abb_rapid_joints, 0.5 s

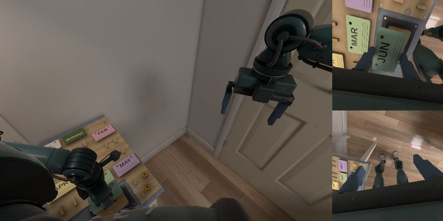R joints 97 25 -86 93 -84 97 -111, 463 -74 335, 0 0 -100, 0 -100 0, 110. L joints 23 79 -72 140 -136 70 38, 208 282 78, 0 0 -100, -49 -87 -1, 57. Torso joints 500. Base. Head 20 43. Camera 107 29 628, 69 25 -68, 34 -94 0
T_ROB_R: MoveAbsJ [96.7,25.3,-85.6,93.4,-83.5,96.9,-111.3], vmax, fine, tool0;
T_ROB_R: g_MoveTo 110.0;
T_ROB_L: MoveAbsJ [23.3,79.3,-71.7,139.7,-135.8,69.9,37.9], vmax, fine, tool0;
T_ROB_L: g_MoveTo 57.0;
Set_torso [500.1];
Set_base [0.0,0.0,0.0];
Set_head [20.2,43.0];

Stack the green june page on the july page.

T_ROB_L: MoveAbsJ [21.9,76.0,-72.3,141.2,-139.1,73.2,41.3], vmax, fine, tool0;
T_ROB_L: g_MoveTo 49.0;
Set_head [20.0,43.0];
